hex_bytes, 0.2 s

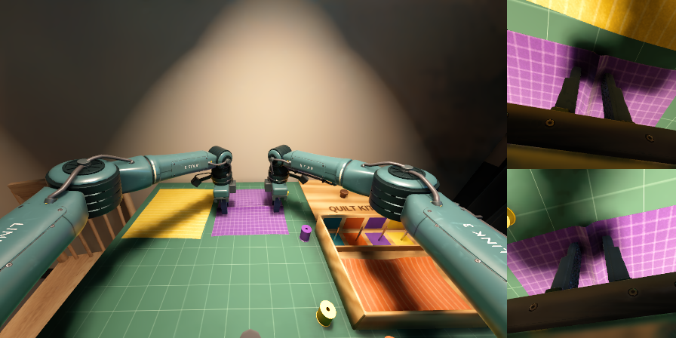R 84 447 477, 0 100 0, 3 0 -100, 28. L -106 447 467, -1 100 0, -5 0 100, 27. Base. Head -1 31. Camera 1260, 0 51 86, 100 0 0

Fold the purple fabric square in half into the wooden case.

800800800800800800BF08018008008017EE7FEC7D800800800800800
